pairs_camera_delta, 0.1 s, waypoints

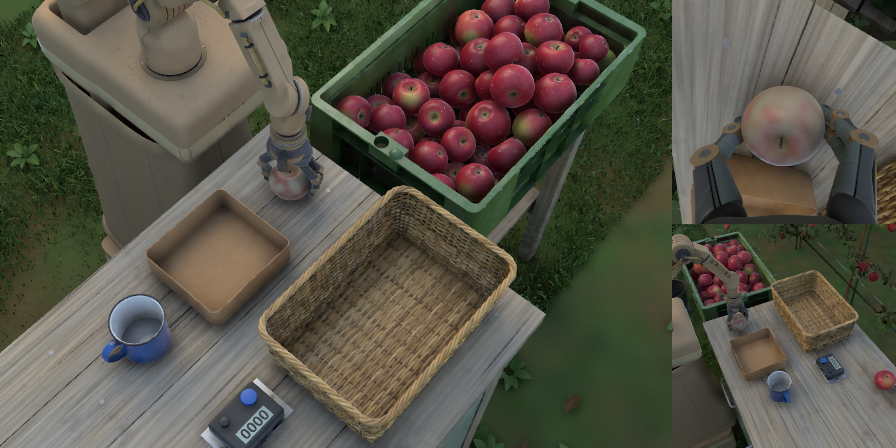R -79 -77 1514, -1 53 85, 96 25 -14, 67, tips 0 -43 122, 10 38 123, -10 38 123. Camera 1436, 1 -53 -85

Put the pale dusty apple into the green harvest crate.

position x=+14 y=-23 z=-15 rotation rx=-0.1 ry=+0.1 rz=-0.8 grip=-15 thumb thumb_x=+0 thumb_y=+11 thumb_z=+0 index index_x=+0 index_y=-10 index_z=-1 middle middle_x=+0 middle_y=-10 middle_z=-1
